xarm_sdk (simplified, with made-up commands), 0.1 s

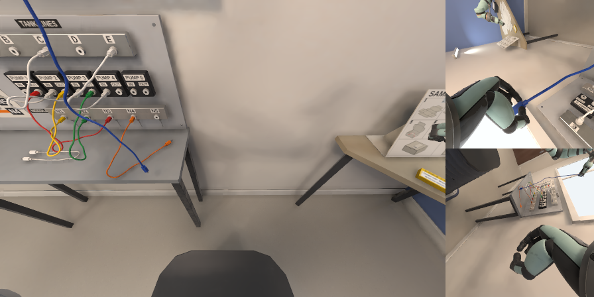R 345 -439 1149, 45 -12 -88, 26 97 0, 0, tips 15 31 91, 16 48 92, 6 37 63. L 452 261 1414, 79 18 -59, -9 98 18, 4, tips 13 -27 90, 15 -49 92, 6 -38 53. Base. Head 0 43. Camera 137 -1 1368, 64 0 -77, 0 -100 0
right.set_servo_cartesian([344.7, -439.2, 1149.4, -180.0, 28.1, 165.2])
right.set_gripper_position(0)
right.move_thumb(14.7, 30.7, 90.6)
right.move_index(15.7, 48.2, 91.7)
right.move_middle(5.5, 36.7, 62.6)
left.set_servo_cartesian([452.0, 261.2, 1413.6, 163.2, 51.9, 171.7])
left.set_gripper_position(38)
left.move_thumb(12.5, -27.3, 90.0)
left.move_index(15.1, -48.9, 92.0)
left.move_middle(5.7, -38.1, 52.6)
base.move(0.0, 0.0, 0.0)
head.move(0.0, 42.9)

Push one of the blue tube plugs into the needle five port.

right.set_servo_cartesian([345.0, -439.4, 1149.4, -180.0, 28.0, 165.2])
right.move_thumb(14.6, 30.9, 90.7)
right.move_index(15.7, 48.3, 91.8)
right.move_middle(5.5, 36.7, 61.7)
left.set_servo_cartesian([480.6, 262.2, 1460.5, 162.8, 52.5, 171.6])
left.set_gripper_position(0)
left.move_thumb(14.2, -39.4, 83.9)
left.move_index(18.2, -36.4, 84.0)
left.move_middle(5.7, -38.1, 52.5)
